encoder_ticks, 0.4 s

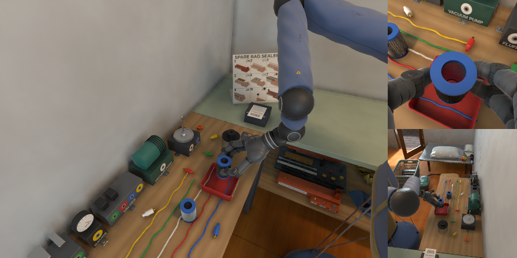R joints 106 17 -117 139 -61 -53 -93, 608 70 130, 64 35 -68, 47 -88 -1, 47, tips 0 -35 176, 15 34 177, -15 35 178. Torso joints 679. Camera 398 528 725, 46 -61 -64, -82 -58 -5
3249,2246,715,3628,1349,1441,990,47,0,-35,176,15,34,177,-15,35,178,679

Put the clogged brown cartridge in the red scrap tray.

3235,2245,709,3625,1352,1428,984,32,0,-24,173,15,25,176,-15,25,176,679
